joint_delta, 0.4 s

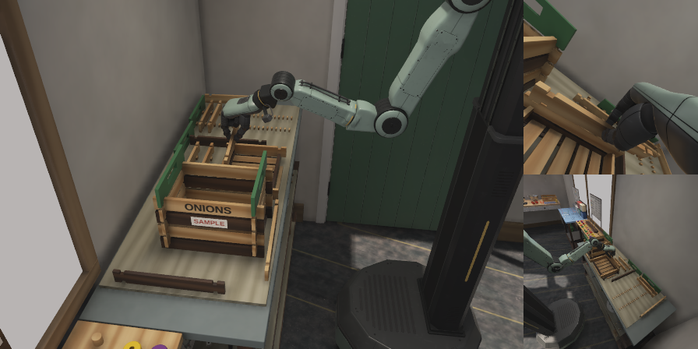R joints -3 14 99 -15 -66 9, 707 -8 174, 18 -16 -97, 97 -13 20, 0, tips 19 44 149, 22 67 150, 8 52 78, -13 46 71. Torso joints 787. Base. Camera 450 1272 948, 10 -81 -58, -99 -12 -1

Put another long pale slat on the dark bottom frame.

R525461540520505475500t502517494i502485494m500500500r500501499 B500500500
